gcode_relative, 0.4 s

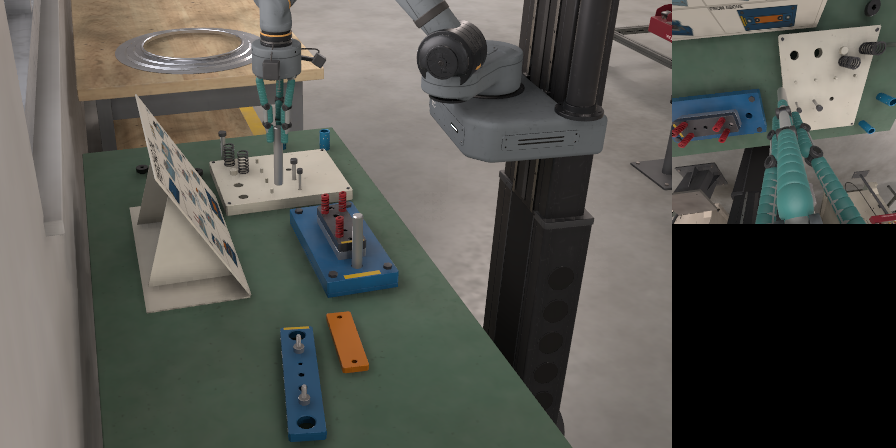R 468 -120 182, 1 0 -100, 67 -74 0, 19. Base. Camera 685 1518 879, -18 -86 -48, -98 20 1

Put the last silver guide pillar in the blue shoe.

G91 G1 X-58.8 Y69.1 Z-3.9 A-0.4 B0.1 C5.7 S12.5
